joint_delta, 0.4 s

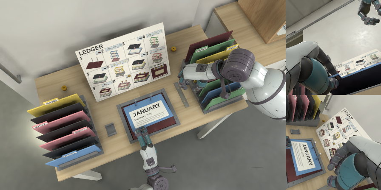R joints 106 44 -58 90 82 -77 -3, 834 -194 250, -1 -1 -100, 73 69 -2, 13, tips 21 41 153, 34 75 155, 9 75 154. L joints 71 35 -81 105 -71 -78 115, 771 44 51, 98 -5 -19, -19 -13 -97, 0, tips 20 -48 152, 30 -67 153, 5 -70 153. Torso joints 425. Base. Camera 539 124 1114, 35 -13 -93, -36 -93 -1

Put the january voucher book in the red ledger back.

R500500500501500500500501t500500500i500500500m500500501 L496503500507497496497503t500503500i499500500m500500501 B500500500
